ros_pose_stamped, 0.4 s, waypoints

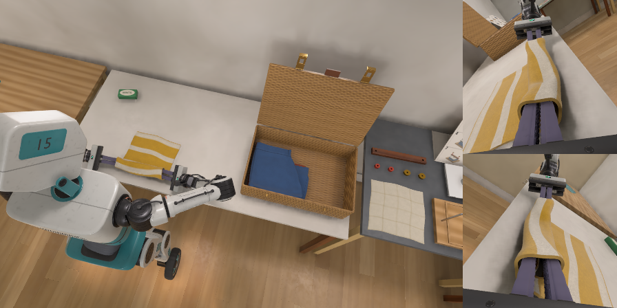R 353 -109 34, 18 93 -32, 90 -2 43, 12. L 362 80 31, 12 -94 -32, -91 3 -42, 4. Base. Camera -125 -568 1412, 43 7 -90, 21 -98 3
right_pose: {position: {x: 0.3526, y: -0.1086, z: 0.0344}, orientation: {x: -0.490, y: -0.649, z: -0.522, w: 0.258}}
right_gripper: {position: 0.0124}
left_pose: {position: {x: 0.3618, y: 0.0801, z: 0.0308}, orientation: {x: 0.471, y: -0.663, z: 0.514, w: 0.274}}
left_gripper: {position: 0.0038}
base: {forward: 0.0000, left: 0.0000, turn_left: 0.000}

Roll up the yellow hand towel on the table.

right_pose: {position: {x: 0.3468, y: -0.1369, z: 0.0446}, orientation: {x: -0.477, y: -0.661, z: -0.526, w: 0.243}}
right_gripper: {position: 0.0125}
left_pose: {position: {x: 0.3616, y: 0.0805, z: 0.0306}, orientation: {x: 0.472, y: -0.663, z: 0.512, w: 0.275}}
left_gripper: {position: 0.0000}
